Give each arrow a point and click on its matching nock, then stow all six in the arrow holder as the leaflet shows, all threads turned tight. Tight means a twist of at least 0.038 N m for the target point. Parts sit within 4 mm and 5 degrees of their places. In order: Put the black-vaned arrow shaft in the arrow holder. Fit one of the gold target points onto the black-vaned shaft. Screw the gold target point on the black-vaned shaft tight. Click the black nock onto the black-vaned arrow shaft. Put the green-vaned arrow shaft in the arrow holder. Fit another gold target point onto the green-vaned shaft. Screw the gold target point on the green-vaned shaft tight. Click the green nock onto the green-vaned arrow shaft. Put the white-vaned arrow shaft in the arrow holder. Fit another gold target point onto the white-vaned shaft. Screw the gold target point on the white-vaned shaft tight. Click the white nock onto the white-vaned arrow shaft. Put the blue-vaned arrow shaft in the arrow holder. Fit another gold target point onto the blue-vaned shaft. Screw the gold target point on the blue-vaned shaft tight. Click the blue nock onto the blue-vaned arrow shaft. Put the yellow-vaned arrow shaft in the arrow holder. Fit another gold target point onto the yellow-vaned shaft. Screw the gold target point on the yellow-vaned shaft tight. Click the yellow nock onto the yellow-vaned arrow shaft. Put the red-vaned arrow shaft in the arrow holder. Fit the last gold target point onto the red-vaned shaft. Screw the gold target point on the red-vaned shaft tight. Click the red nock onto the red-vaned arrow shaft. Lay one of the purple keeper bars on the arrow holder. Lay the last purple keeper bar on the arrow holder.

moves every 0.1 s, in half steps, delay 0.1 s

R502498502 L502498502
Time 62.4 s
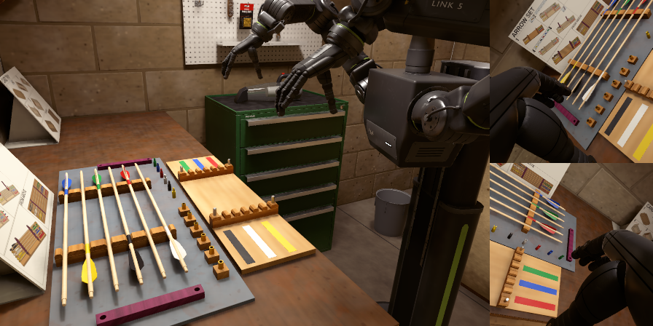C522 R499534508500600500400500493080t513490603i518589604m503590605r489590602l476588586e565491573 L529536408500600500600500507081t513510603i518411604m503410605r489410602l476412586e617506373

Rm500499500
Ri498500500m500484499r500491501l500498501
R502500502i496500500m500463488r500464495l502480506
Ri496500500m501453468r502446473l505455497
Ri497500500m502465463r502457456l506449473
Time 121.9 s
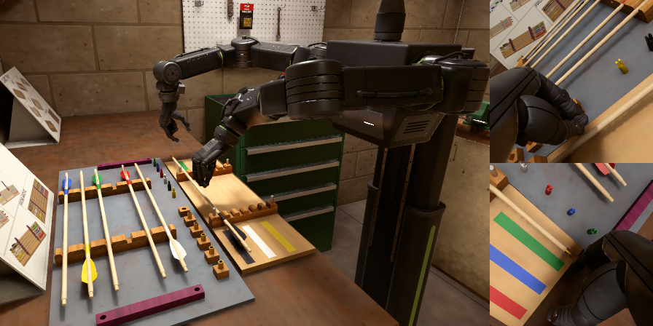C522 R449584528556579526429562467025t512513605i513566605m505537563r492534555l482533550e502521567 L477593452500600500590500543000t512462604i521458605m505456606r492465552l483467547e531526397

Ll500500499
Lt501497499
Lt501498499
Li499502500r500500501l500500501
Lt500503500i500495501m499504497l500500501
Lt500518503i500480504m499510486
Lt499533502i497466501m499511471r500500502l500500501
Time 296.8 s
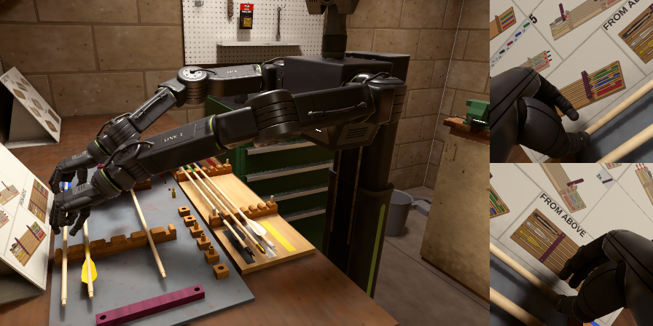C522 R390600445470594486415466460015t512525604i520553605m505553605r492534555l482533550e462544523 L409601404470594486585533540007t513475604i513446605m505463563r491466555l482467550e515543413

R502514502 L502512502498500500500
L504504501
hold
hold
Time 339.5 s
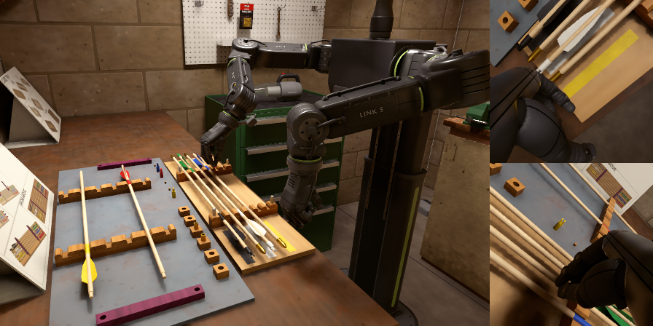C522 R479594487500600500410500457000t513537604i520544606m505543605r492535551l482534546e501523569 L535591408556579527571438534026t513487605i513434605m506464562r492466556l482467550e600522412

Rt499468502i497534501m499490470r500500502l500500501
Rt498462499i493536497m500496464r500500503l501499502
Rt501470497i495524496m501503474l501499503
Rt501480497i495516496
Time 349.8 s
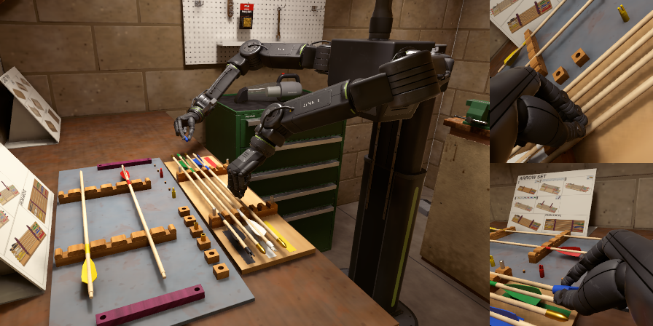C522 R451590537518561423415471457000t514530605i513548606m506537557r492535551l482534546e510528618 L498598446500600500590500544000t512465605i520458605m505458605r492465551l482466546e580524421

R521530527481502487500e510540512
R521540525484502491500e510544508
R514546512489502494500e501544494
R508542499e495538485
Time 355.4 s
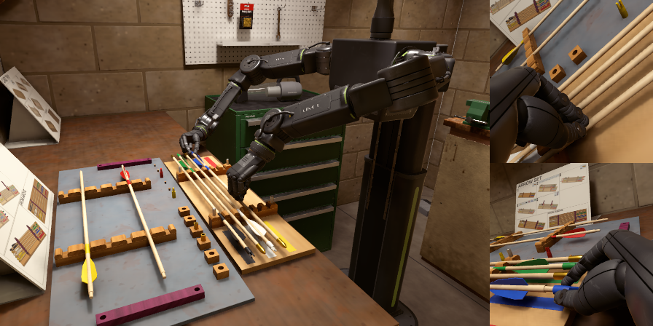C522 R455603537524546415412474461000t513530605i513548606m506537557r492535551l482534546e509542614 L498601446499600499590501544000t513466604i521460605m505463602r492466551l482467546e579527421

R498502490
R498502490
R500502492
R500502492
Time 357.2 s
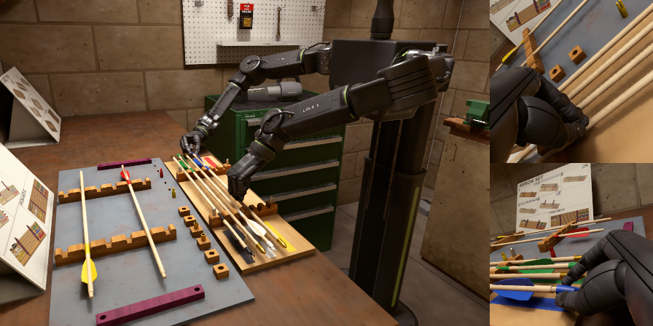C522 R456603534524546415412474461002t511528605i513549606m505537557r492535551l481534546e509543614 L498601446499600499590501544000t513466604i521460605m505463602r492466551l482467546e579527421

Rt500496500i499504500m500500501r500500501
Rt500498499i499503499m500499503r500500502l501499502
Rt501499499m500500504
Rm500499503r500500502l501499502
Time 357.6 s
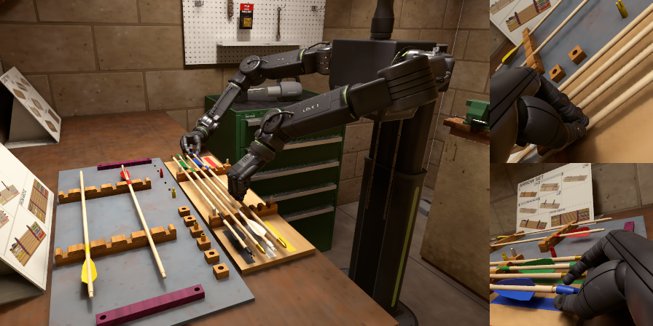C522 R456603534524546415412474461006t512525605i513552606m506537558r492535552l482534546e509543614 L498601446499600499590501544000t513466604i521460605m505463602r492466551l482467546e579527421

Rt501501500m500500502
Ri500499500m500500502r500500502l500500502
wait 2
Rr500499501
R500500498
R498496498
R495490505
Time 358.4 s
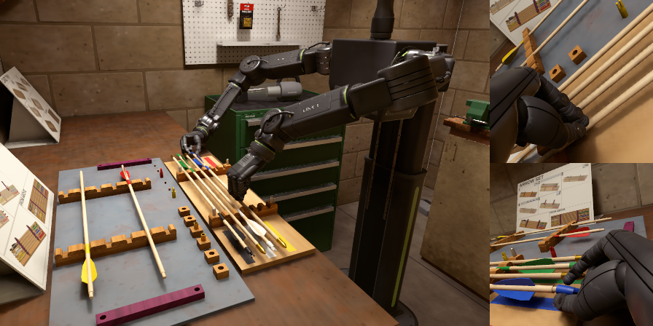C522 R456603534524546415412474461005t513526604i513552605m506536562r492534555l482533550e509543614 L498601446499600499590501544000t513466604i521460605m505463602r492466551l482467546e579527421

R492488512
R485492527
R481500538t500503500i500498500
R484508534t500505500i501496500
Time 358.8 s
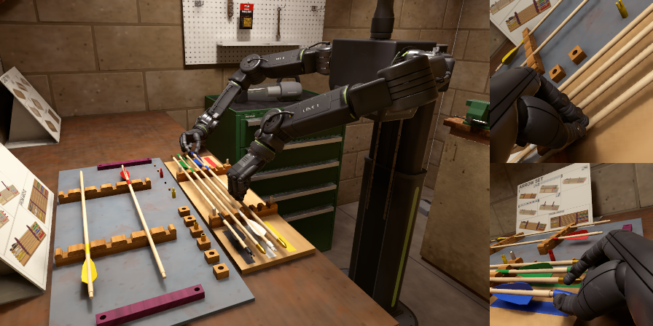C522 R455601536524546415412474461005t513526604i513552605m506536562r492534555l482533550e510541615 L498601446499600499590501544000t513466604i521460605m505463602r492466551l482467546e579527421

R490512520i501495500
R495512507t500505500i501495500
R498510500t500505500i500495500
R499506494i500495500
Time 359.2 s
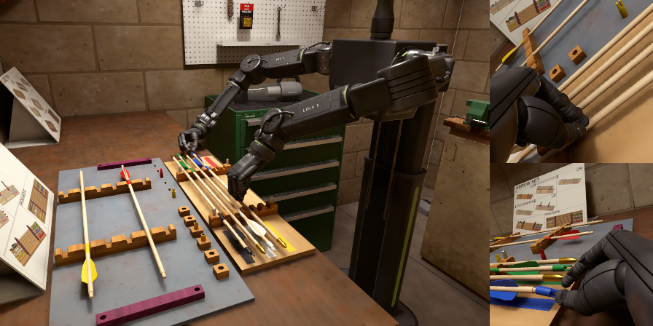C522 R454602541524546415412474461000t513531605i514547605m506536562r492534555l482533550e510542615 L498601446499600499590501544000t513466604i521460605m505463602r492466551l482467546e579527421

R502502489t500502500i500497500
R504502487t500506498i501493498m500500499r500500499l500500499
R505500485t501509497i502491497m500500497r500500497l500500498
R505500485t500506498i501494498l501500498
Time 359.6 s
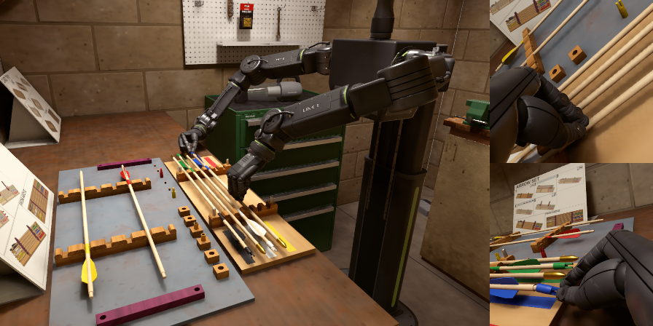C522 R454603540524546415412474461000t513534605i514544606m506536562r492534555l482533550e510542615 L498601446499600499590501544000t513466604i521460605m505463602r492466551l482467546e579527422

R505500483t501509497i501491497m500500497l501500498
R506500480m500500497r500500498l501500498
R506500478r500500498l500500498
R506500478m500500497r500500498l500500498
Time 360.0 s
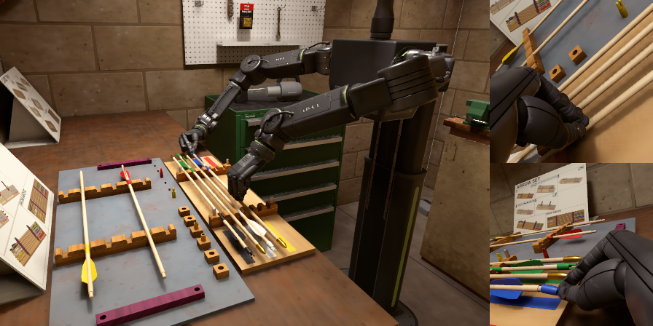C522 R455602539524546414412474461000t512536604i514541605m506537558r492534552l483533547e510542615 L498601446499600499590501544000t513466604i521460605m505463602r492466551l482467546e579527421

R505500481r500500498
R503500483t500507498m500500498l500501499
Rm500501498r499501498l500501499
hold
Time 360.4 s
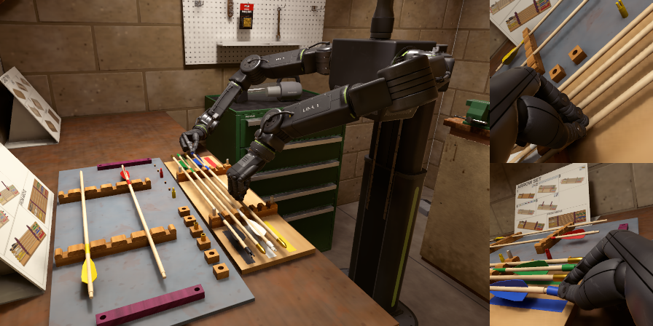C522 R455602537524546415411474461000t513537604i514541605m506537555r492534550l482533545e510542615 L498601446499600499590501544000t513466604i521460605m505463602r492466551l482467546e579527421

R502504489t502508497i501493497l500501499
Rt502504499i500497499m500500501r500501500
Rt503507498i501494498m500499502r500500501l500500501
R500504488t503508498i502491497
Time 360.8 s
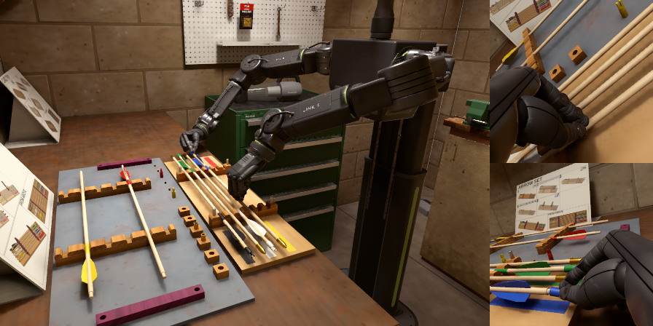C522 R456602537524546415412474461000t510537604i514542605m506538554r491535549l482534544e510542616 L498601446499600499590501544000t513466604i521460605m505463602r492466551l482467546e579527421

R501502486t502507498i501493497
R503500483t502505498i501495498
Rt501501500i499500500m500500502r500500502l501499501
Rt502501500m500500503r500500503l501499503
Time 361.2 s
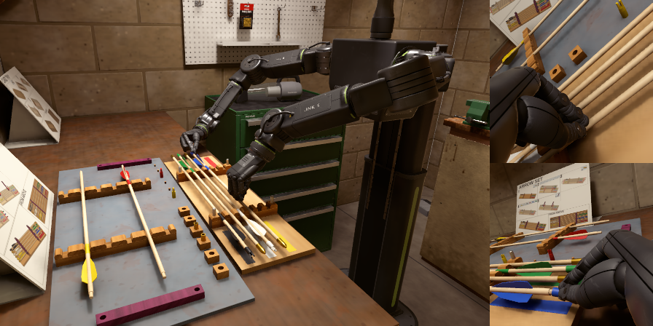C522 R456601536524546415412474461000t511536604i515540604m506537556r491535550l482534545e510542616 L498601446499600499590501544000t513466604i521460605m505463602r492466551l482467546e579527422

Rt503511497i501493497m500500501r500500501l501500501
Rt503512497m500501499r500501499l500501499
Rm500500498r500500498
Rt503507498i501496498m500500498r500500498l500500498
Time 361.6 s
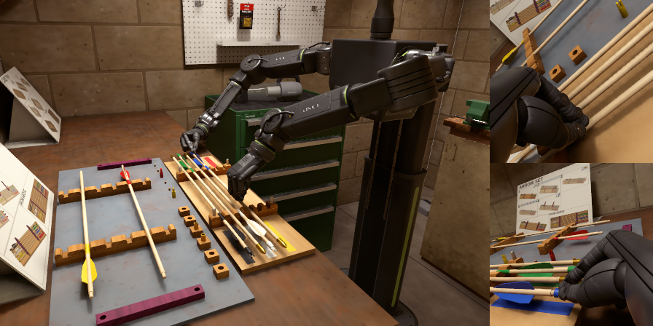C522 R456601535524546415412474461000t511536605i514541605m506537557r492535551l482534546e510542616 L498601446499600499590501544000t513466604i521460605m505463602r492466551l482467546e579527421

R499498496t503506498i501496499r500500499l500500499
R498492500t503511497i501491497r500501499
R494490509m500501499r500501499e496488501
R487494519t504506498i501496498m500500501r500500501e498488500
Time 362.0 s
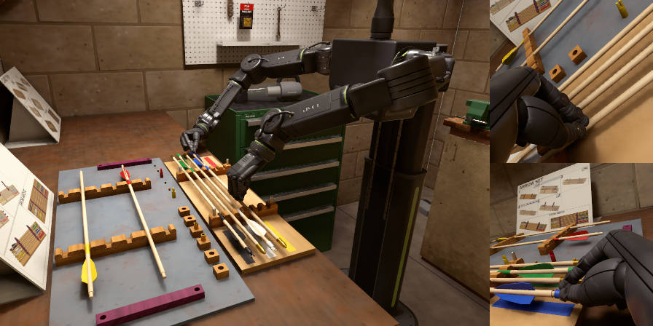C522 R456601536524546415412474461000t510536605i515542605m506537556r492535550l482534545e510541616 L498601446499600499590501544000t513466604i521460605m505463602r492466551l482467546e579527422

R482498526t504502499i500499500m500500503r500499502l501499502e500496502
R480504526t504505498i500497499m500499504r500499503l501499503
R485512519t504509497i501492497m500500502l500500502
R488518510t504505499i501496499r499500500
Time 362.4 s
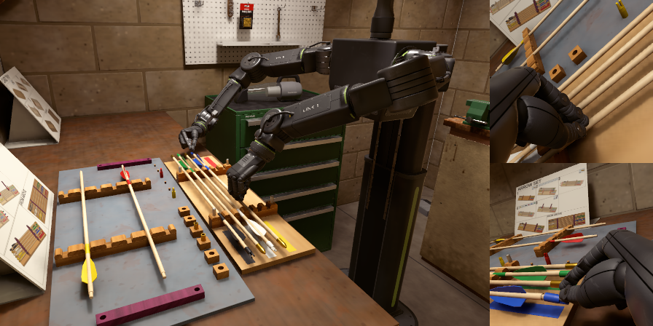C522 R454600540524546415412474461000t509535605i514543605m506537558r492534551l482533546e510540616 L498601446499600499590501544000t513466604i521460605m505463602r492466551l482467546e579527422

R494520499r499500500
R499518494t504504499r500500501
Rt503503499i501498499m500500501l501500501
Ri500498499l501499501
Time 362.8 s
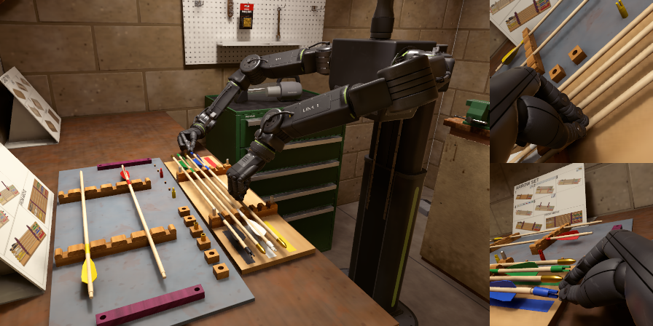C522 R453602541524546415412474461000t510535605i515543605m506537559r491534552l482534547e510542615 L498601446499600499590501544000t513466604i521460605m505463602r492466551l482467546e579527422

Ri500499500m500500502r500500501
R497502496t503502499i500502500r500500501l500500501
Rm500500502r500500502l500500501
Rt502504499i500500499l500500501
Rt502503499
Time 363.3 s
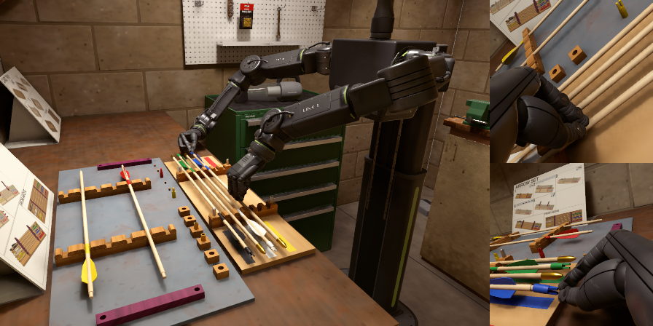C522 R453603541524546415412474461000t510533605i515541605m506537561r492534554l482533549e510543615 L498601446499600499590501544000t513466604i521460605m505463602r492466551l482467546e579527421

Ri500501500
Rt502502500i500503501
Rt502503499i500502500
Rt502504499i500501500
Rt502505498i500499499
Rt502503499i500501500r500500499
hold
Rr500499500
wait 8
Ri500502500
hold
Rt502503499
hold
hold
hold
hold
hold
Rm500500499r500501499
hold
R499502496
R499502492
R500504490
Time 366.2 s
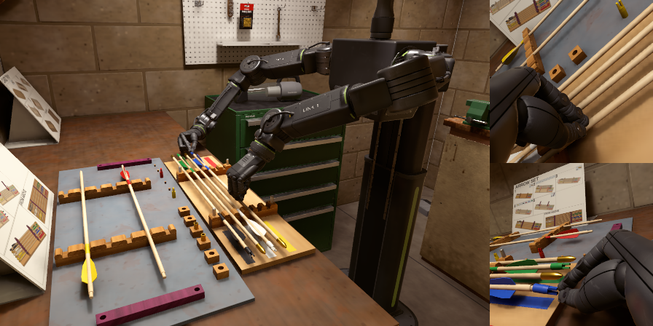C522 R453603541524546415412474461000t510533604i515541605m506537561r492534554l482533549e510543615 L498601446499600499590501544000t513466604i521460605m505463602r492466551l482467546e579527421

R502502487
R502500487
R502498487
R502498489
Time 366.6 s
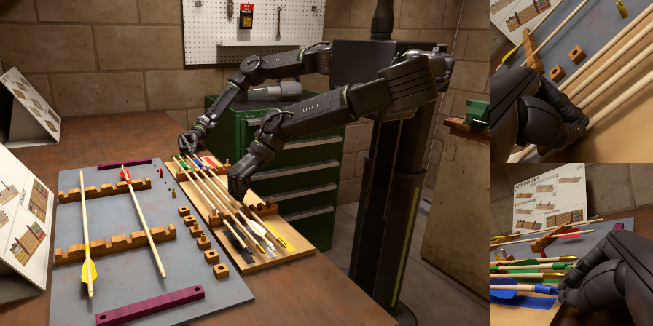C522 R453603539524546415412474461000t510533604i515541605m506537561r492534554l482533549e509543614 L498601446499600499590501544000t513466604i521460605m505463602r492466551l482467546e579527421

R504498487i500502500
R504498487t501505499i500500499
Rt501505499l500500499
Rt503511498i501494497m500500498r500500498l500500498
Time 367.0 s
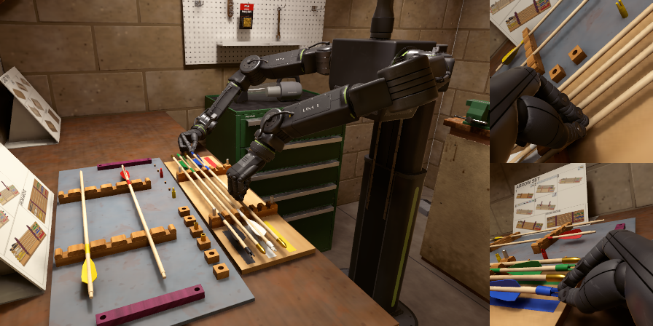C522 R454603539524546415412474461000t510534604i516540605m506537561r492534554l482533549e510542615 L498601446499600499590501544000t513466604i521460605m505463602r492466551l482467546e579527421

Rm500500497
Rr500500498l501500498
Rm500500497r500500498l501501498
Ri500496498
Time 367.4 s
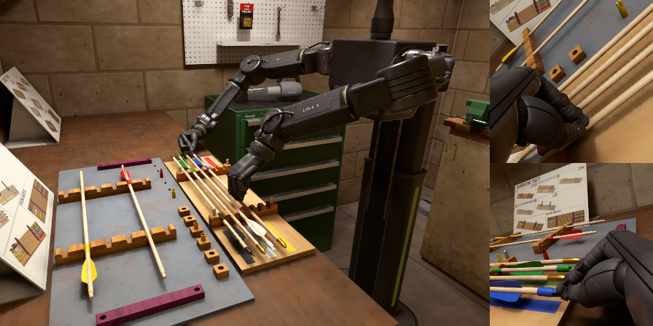C522 R454602538524546415412474461000t509538604i517537603m506537558r492534552l482533547e510542615 L498601446499600499590501544000t513466604i521460605m505463602r492466551l482467546e579527421

R500502492t504509498i499496498m500500498r500500498l500501498
R502502489t505509498m500500498r500501498
R504502487
R505504485l500500499
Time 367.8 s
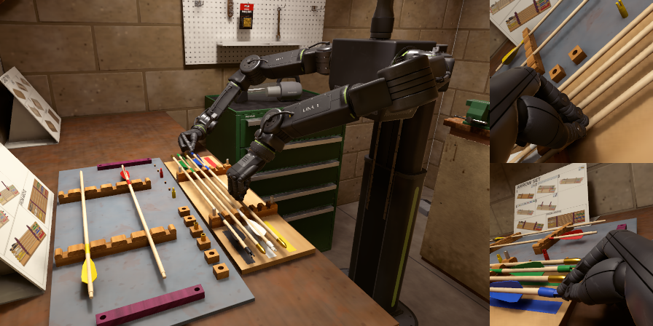C522 R454602538524546415412474461000t507538604i515537603m506537556r492534550l482534545e510542615 L498601446499600499590501544000t513466604i521460605m505463602r492466551l482467546e579527421

R507502482r500501499
R508502480
hold
hold
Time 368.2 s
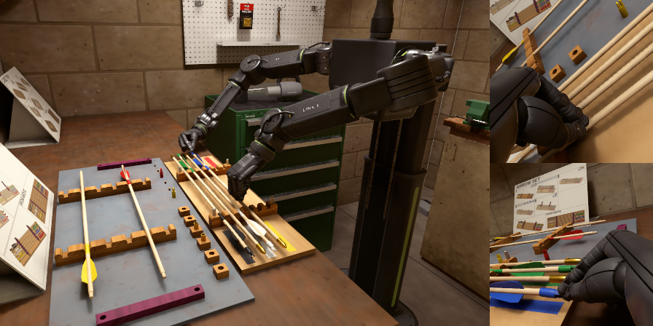C522 R454602538524546415411474461000t506538604i515537604m506538555r492536549l482534544e510542615 L498601446499600499590501544000t513466604i521460605m505463602r492466551l482467546e579527421

hold
R505502483
R505500483
R506500480
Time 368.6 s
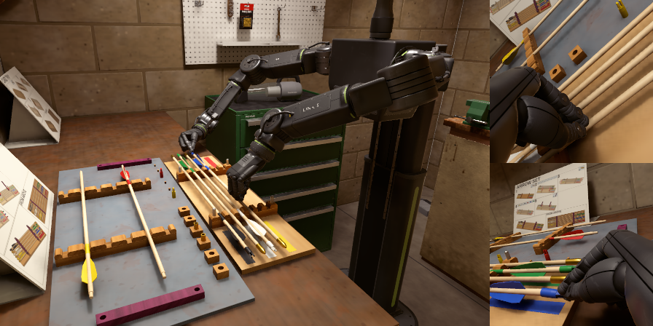C522 R455602538524546415411474462000t506539604i515538604m506538555r492536548l482534544e510542615 L498601446499600499590501544000t513466604i521460605m505463602r492466551l482467546e579527421

hold
R506500480
hold
hold
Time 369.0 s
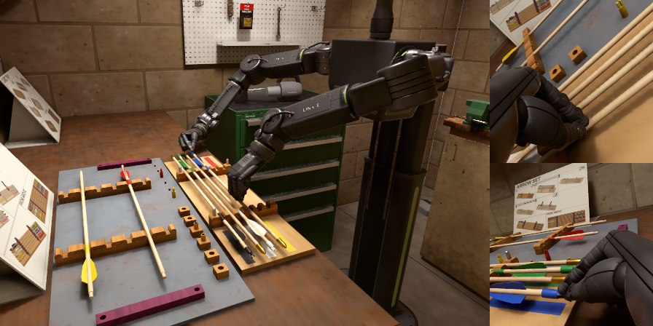C522 R455602537523547415411474462000t505539604i515538604m506538555r492536548l482534544e510542615 L498601446499600499590501544000t513466604i521460605m505463602r492466551l482467546e580527421

R501502494
R497502505
R492502512
R489502516
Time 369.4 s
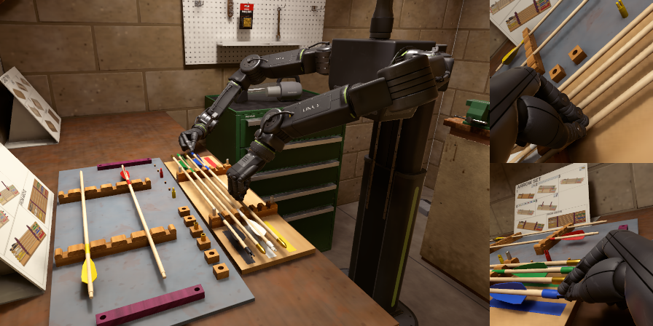C522 R455601537524546415412474461000t505539604i515538604m506538555r492536548l482534544e510542615 L498601446499600499590501544000t513466604i521460605m505463602r492466551l482467546e580527421

R489502516t507507498i501496498
R490498512t506500501i499505502
R492478500504502501500t506496501i498508503m500499501r500500501l500500501 L506522497
R493454483509502502500t506491501i498512502m500501503r500499504l500500503 L506512497
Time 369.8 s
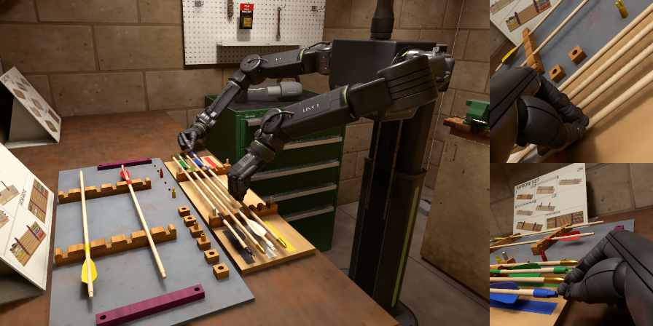C522 R453601540524546415412474461000t506539604i515537603m506538555r492536548l482534544e510542615 L498601446499600499590501544000t513466604i521460605m505463602r492466551l482467546e579527421

R495438462518504507500t506488500i498514501m500500504r500498506l500499505 L504500497
R496436444526504509500t506488500i498515501m500500505 L502488500i498505498
R498448427535506514500t503493500i499508499r500499503 L496478499t500497499i499501500m500495502r500500501l500500501
R498464415541506515500m500499503l500500501 L487468498500500502500t500504500i500493501m501489502r500501502
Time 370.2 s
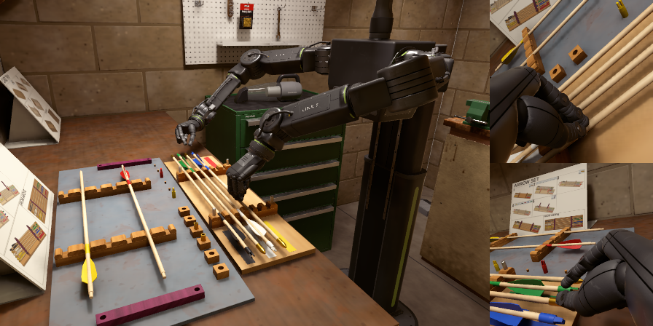C522 R451594536521554418412475461002t512528604i513550606m506537559r492534554l482533548e510535618 L498600446500600500590500544000t513465604i520461605m505462603r492466551l482467546e580526421

R499480411544506516500i500501500r500500501l500500501 L477458498499500504500t500509500i500487501m500487501r500501503l500500501
R498490413544506516500 L469458498t500509500m500489501l500500501
R498498415543506514500 L459466498497500505500i500491500l500500501e475486519
R498500415541508515500 L453474497497500507500t500503500r500500501l500500501e472492522
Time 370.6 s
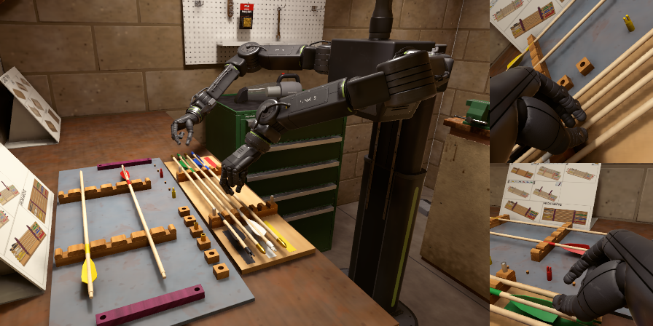C522 R450590522513573433412477458007t513525605i513553605m506537562r492534555l482533550e507529612 L494594446499600499590501544010t513472604i520450606m505449605r492467554l482467548e579524422

R498500415542508517500 L447486498496500511500r500500501l500500501e468502524
R498500415542510517500 L442494497496502513500l500501502e464510527
R498500415540510519500 L442502497494502513500
R498500415540510519500e487484388 L442506497494502513500
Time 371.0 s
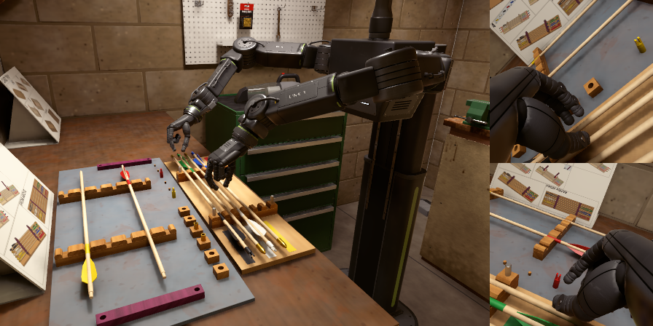C522 R449591508504588452412480457007t513525605i513553605m506537562r492534555l482533550e502523597 L485591445495600498590506543016t513475604i520446605m505447605r492467555l482467549e574523426

R498502415539510521500e493498387 L442508497494500513500
R500504414539512521500e498510382 L440508497494500513500
R500504414539512521500e505516375 L442508497492500514500
R501504418536512520500e513516373 L447508498494500513500
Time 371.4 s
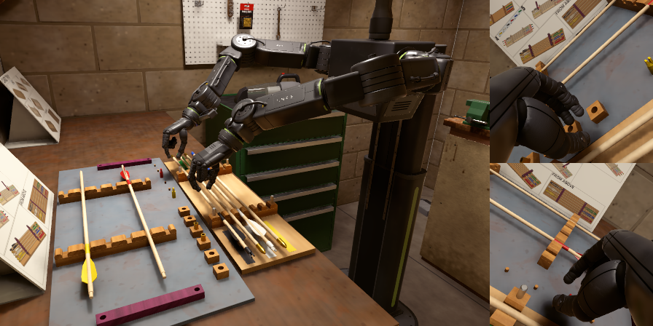C522 R448591496493595471412480457007t513525605i513553605m506537562r492534555l482533550e500521579 L476592444489599495590512543016t513475604i520446605m505447605r492467555l482468550e568526431

R501502443527508513500e514510404 L463506499
R502500469 L482502501497500507500
R502500491 L496500501
R502498500500500502500
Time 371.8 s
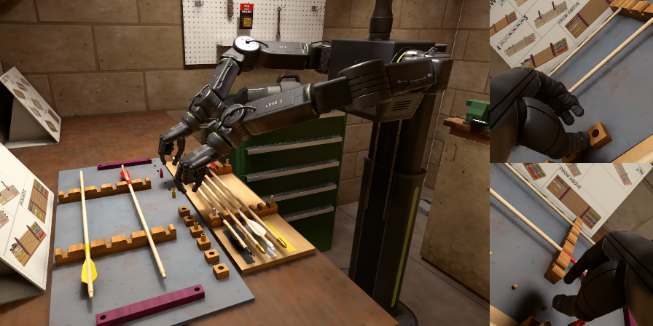C522 R447592485483598490411480459007t513525605i513553605m506537562r492534555l482533550e502522563 L467594444483598493589518542016t513475604i520446605m505447605r492467555l482468550e564529435

hold
R502500502
hold
hold
